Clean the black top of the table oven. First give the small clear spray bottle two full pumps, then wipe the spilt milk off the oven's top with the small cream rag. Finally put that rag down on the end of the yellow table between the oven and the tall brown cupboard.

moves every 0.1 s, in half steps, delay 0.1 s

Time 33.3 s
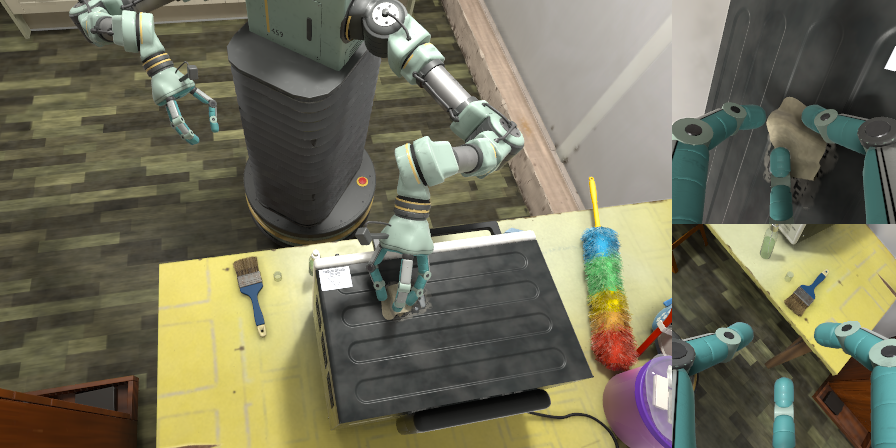C562 R436701409548564440419505441055t500464647i531518647m469518647e363692489 L539684309491565425417537542036t500525647i522487647m478483647e596675392

L555502517m493506501
L558502502m492504501
L553502489
L529502474m491499502
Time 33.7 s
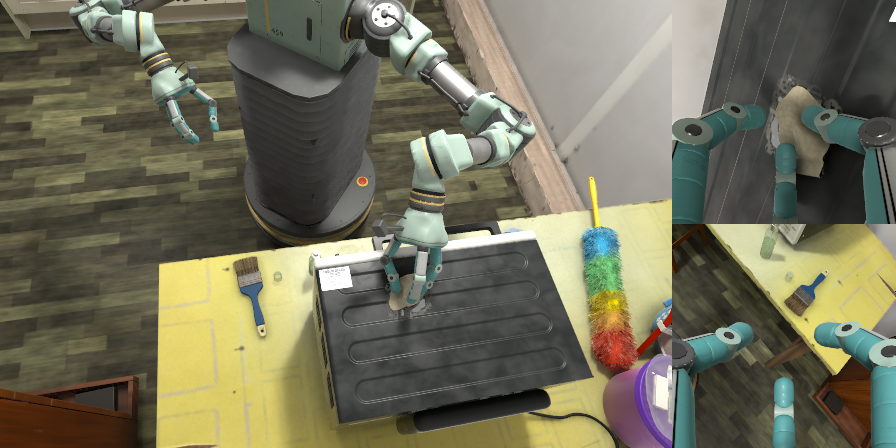C562 R436701409548564440419505441055t500464647i531518647m469518647e363692489 L547684312490565425417536542032t500525647i522487647m480491646e602674397

L501502465m490498503
L472502466m490496503
L453502474
L441504485m491497503
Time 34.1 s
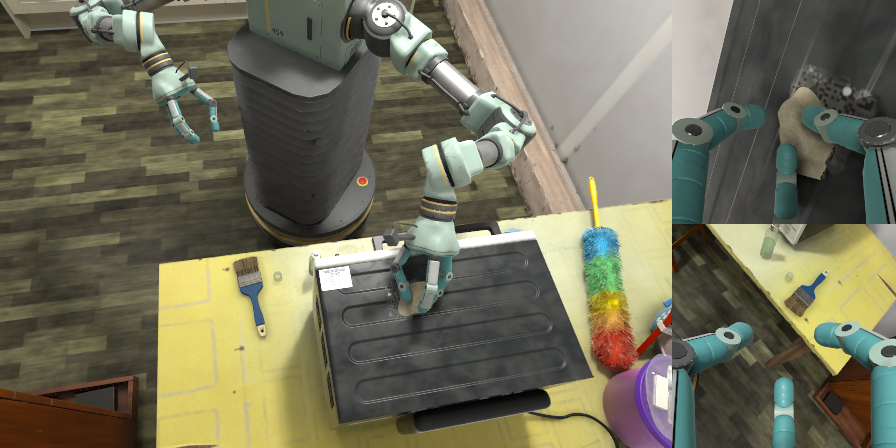C562 R436701409548564440419505441055t500464647i531518647m469518647e363692489 L549683307490566425417536542033t500525647i522487647m479490646e601674396

L439504497e453516465
L446504514
L456502527m494504501
L473502526m494506501
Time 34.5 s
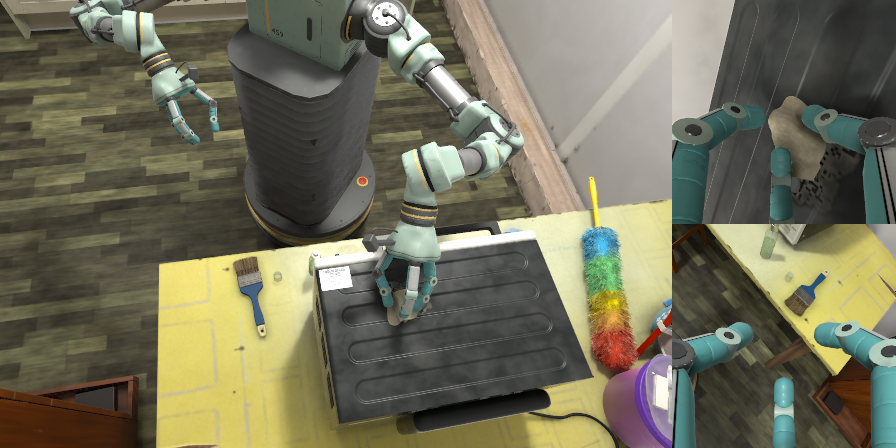C562 R436701409548564440419505441055t500464647i531518647m469518647e363692489 L541684306491566425417537542037t500525647i522487647m477483648e594676391

L486502519m494507501
Lm494507500
Lm494507500
L497502504m494507500
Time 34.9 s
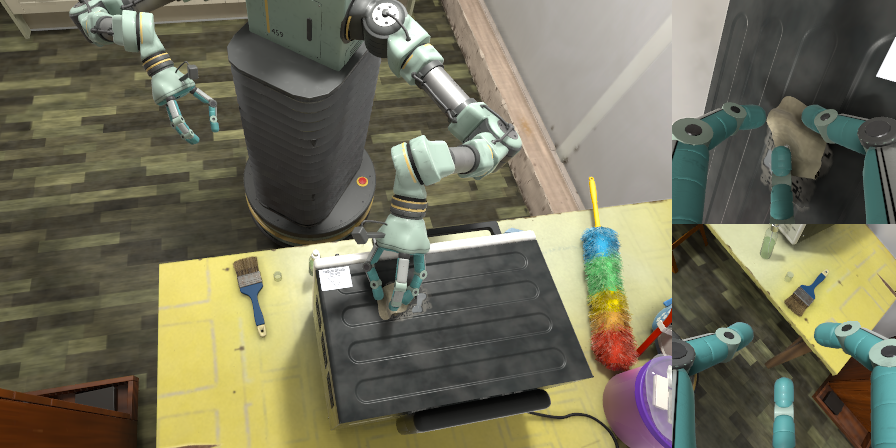C562 R436701409548564440419505441055t500464647i531518647m469518647e363692489 L538684309491565425417537542035t500525647i522487647m478485647e594676390

Lm494507501
L505502509t500498499i498501499m500504499
L521504521502502499500t500493498i492505497m507506497
L538502527t500497499i497502499m502502499
